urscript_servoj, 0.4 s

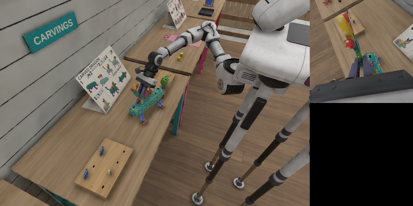R joints 52 109 -92 123 -64 42 -16, 657 204 225, 10 60 -80, 98 -18 -1, 11. Torso joints 672. Base. Camera 217 802 933, 34 -60 -72, -86 -51 2
servoj([0.9111, 1.9032, -1.6077, 2.1496, -1.1235, 0.7295, -0.2806])
rq_move(230)
set_torso([0.672])
set_base([0.000, 0.000, 0.0000])

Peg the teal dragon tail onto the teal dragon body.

servoj([0.8667, 1.8702, -1.6103, 2.1414, -1.2133, 0.7396, -0.2004])
rq_move(255)
set_torso([0.671])
